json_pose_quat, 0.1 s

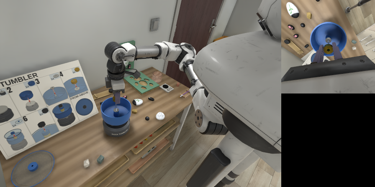R 558 233 203, 0 0 -100, -98 18 0, 28. Base. Camera 59 410 671, 66 -40 -63, -46 -89 8
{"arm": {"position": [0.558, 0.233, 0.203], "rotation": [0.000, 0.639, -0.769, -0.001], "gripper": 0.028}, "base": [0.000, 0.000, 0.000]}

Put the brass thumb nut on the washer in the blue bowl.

{"arm": {"position": [0.558, 0.233, 0.190], "gripper": 0.000}}
